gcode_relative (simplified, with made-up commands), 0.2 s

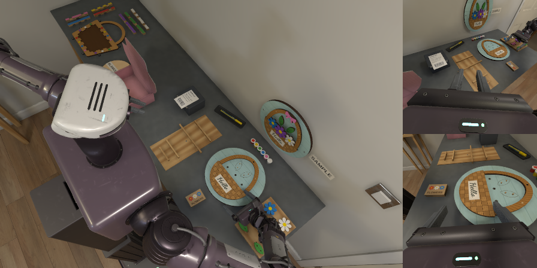R 403 -200 919, 0 81 -58, 100 0 0, 110. L 264 339 1108, 69 -51 -51, -59 -81 0, 30. Base. Camera 74 -308 2063, 30 36 -88, 81 -58 4

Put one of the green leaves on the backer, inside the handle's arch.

T1 G91 G1 X-11.1 Y-41.6 Z3.4 A0.0 B0.0 C0.0 S70.0
T2 G91 G1 X-0.2 Y-0.4 Z0.1
